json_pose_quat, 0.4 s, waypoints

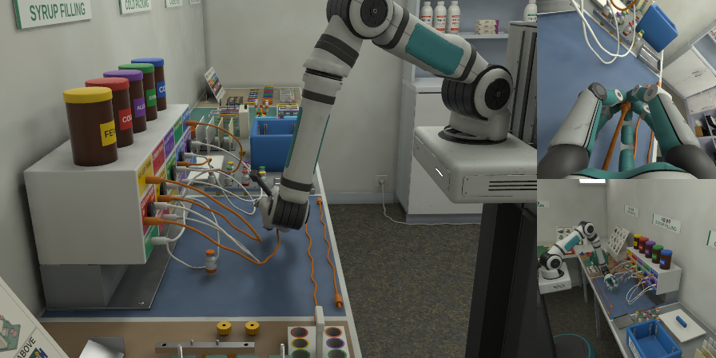R 503 -43 868, 10 -92 -37, -96 1 -29, 8, tips 0 -13 143, 11 -4 143, 7 9 142, -6 10 143, -12 -4 143. Base. Camera 496 1192 1375, 2 -94 -33, -100 -2 -2
{"arm": {"position": [0.503, -0.043, 0.868], "rotation": [0.305, 0.521, -0.644, 0.470], "gripper": 0.008, "thumb": [0.000, -0.013, 0.143], "index": [0.011, -0.004, 0.143], "middle": [0.007, 0.009, 0.142], "ring": [-0.006, 0.010, 0.143], "little": [-0.012, -0.004, 0.143]}, "base": [0.000, 0.000, 0.000]}

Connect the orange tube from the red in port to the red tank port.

{"arm": {"position": [0.503, -0.042, 0.871], "rotation": [0.306, 0.521, -0.643, 0.470], "gripper": 0.005, "thumb": [0.000, 0.004, 0.131], "index": [-0.014, 0.004, 0.122], "middle": [-0.007, -0.011, 0.123], "ring": [0.008, -0.012, 0.122], "little": [0.014, 0.004, 0.122]}}
